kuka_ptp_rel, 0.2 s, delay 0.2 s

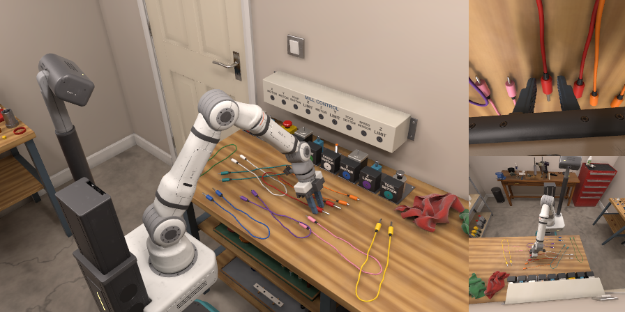R joints 19 29 111 -35 37 96, 533 -245 16, 1 -37 -93, 100 5 -1, 30. Torso joints 382. Base. Camera -434 -910 1110, 54 60 -59, 69 -71 -9

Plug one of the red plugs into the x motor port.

PTP_REL {A1 -0.03, A2 -0.13, A3 0.18, A4 -0.16, A5 -0.30, A6 0.84}
GRIP(0.0)
